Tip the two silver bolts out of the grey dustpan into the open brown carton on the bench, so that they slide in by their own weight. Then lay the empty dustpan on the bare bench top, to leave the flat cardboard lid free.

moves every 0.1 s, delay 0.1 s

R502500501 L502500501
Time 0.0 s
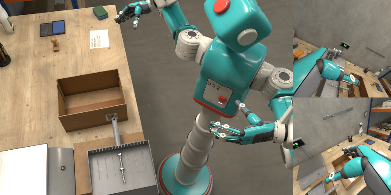C555 R487638419449546427424515563063t510492581i514569582m503570583r492570580l481569568e523656469 L543614323436516575575496565064t510508581i514431582m503430583r492430580l481431568e600656321

R501499500
R500498497502498501500
R498496492504495502500
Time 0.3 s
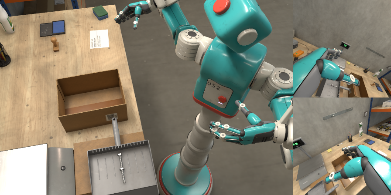C555 R487638419449547428424515563063t510492581i514569582m503570583r492570580l481569568e523656469 L543614323436516575575496565064t510508581i514431582m503430583r492430580l481431568e600656321

R496495487507491503500
R494494480510488504500e485487493
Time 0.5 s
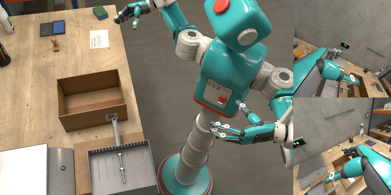C555 R486637417452549427420511560063t510492581i514569582m503570583r492570580l481569568e520654468 L543614323436516575575496565064t510508581i514431582m503430583r492430580l481431568e600656321

R492494474512484505500e483484490
R491496467514481505500e479483487
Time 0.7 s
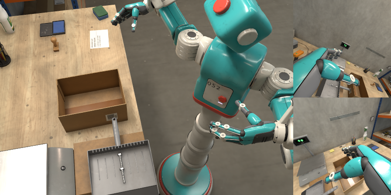C555 R484636412458553427415504552063t510492581i514569582m503570583r492570580l481569568e517651466 L543614323436516575576496565064t510508581i514431582m503430583r492430580l481431568e600656321

R490499462515478506500e474486482
R489503457515475506500e471490479
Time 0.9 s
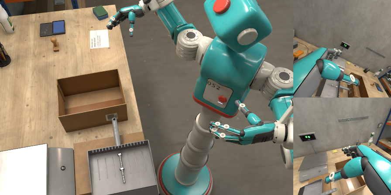C555 R482635404467560427408495539063t510492581i514569582m503570583r492570580l481569568e511648463 L543614323436516575575496565064t510508581i514431582m503430583r492430580l481431568e600656321

R489509453515474505500e469493475
R489516451514473504500e469498472
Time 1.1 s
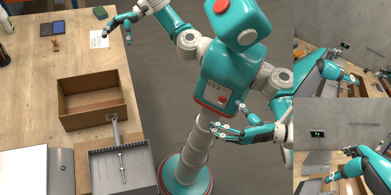C555 R480637394478567429403488519063t510492581i514569582m503570583r492570580l481569568e505646458 L543614323436516575575496565064t510508581i514431582m503430583r492430580l481431568e600656321

R489524451512472504500e470507471
R489532453511472503500e472515470 L502499501
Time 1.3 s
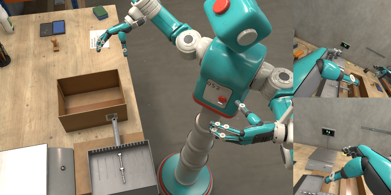C555 R478640386487572432401485503063t510492581i514569582m503570583r492570580l481569568e502646455 L543614323436516575575496565064t510508581i514431582m503430583r492430580l481431568e600656321

R490540456509474502500e475524470
R490549462506477500500e480531472
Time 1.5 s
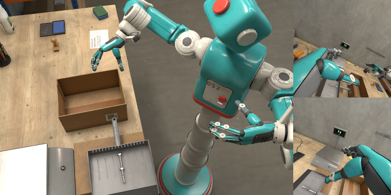C555 R476646376499578437403483481063t510492581i514569582m503570583r492570580l481569568e496649448 L543614323436516575575496565064t510508581i514431582m503430583r492430580l481431568e600656321

R491556468505479500500
R493562476504482500500e493543480
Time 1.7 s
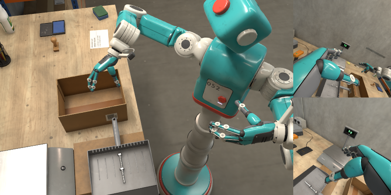C555 R473657367510581442408485464063t510492581i514569582m503570583r492570580l481569568e491655443 L543614323436516575575496565064t510508581i514431582m503430583r492430580l481431568e600656321

R494567485503486499500e499550485
R495572495504491499500e507549492
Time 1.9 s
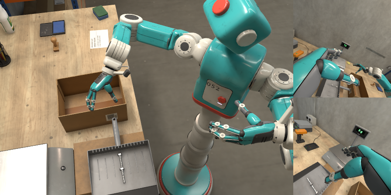C555 R472669361517582446414486451063t510492581i514569582m503570583r492570580l481569568e490662439 L543614323436516575575496565064t510508581i514431582m503430583r492430580l481431568e600656321

R499572503504493500500e512542497
R502571510505495500500e517539502
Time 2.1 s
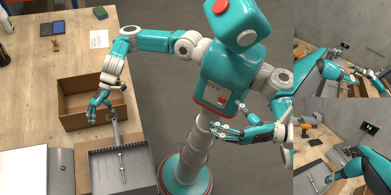C555 R470689359523584451419488443063t510492581i514569582m503570583r492570580l481569568e493677438 L543614323436516575576496565064t510508581i514431582m503430583r492430580l481431568e600656321

R504568517506497500500e520534505
R507561521506498500500e521528507
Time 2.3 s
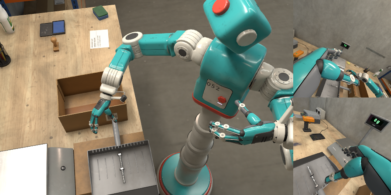C555 R470700361524585453420490441063t510492581i514569582m503570583r492570580l481569568e495681438 L543614323436516575576496565064t510508581i514431582m503430583r492430580l481431568e600656321

R508554523506499500500e520522508
R509546523506500501500e518517507
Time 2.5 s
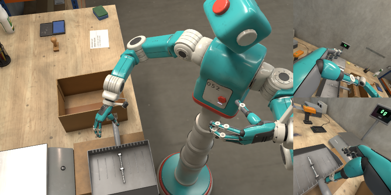C555 R471717366525587458421493439063t510492581i514569582m503570583r492570580l481569568e502689441 L543614323436516575576496565064t510508581i514431582m503430583r492430580l481431568e600656321

R509536521505500501500e516512506
R508526517504500501500e512509504
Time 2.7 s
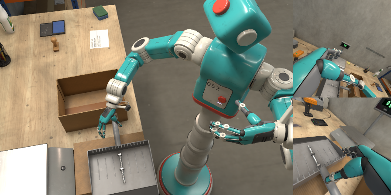C555 R472724370525589461421495439063t510492581i514569582m503570583r492570580l481569568e504691442 L543614323436516575576496565064t510508581i514431582m503430583r492430580l481431568e600656321

R506516511503500500500e507506502
R503507506
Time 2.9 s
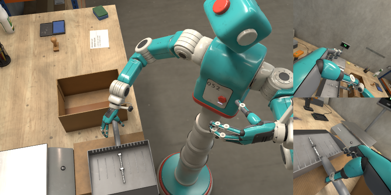C555 R474731374524590464421497438063t510492581i514569582m503570583r492570580l481569568e507693444 L543614323436516575576496565064t510508581i514431582m503430583r492430580l481431568e600656321

hold
hold
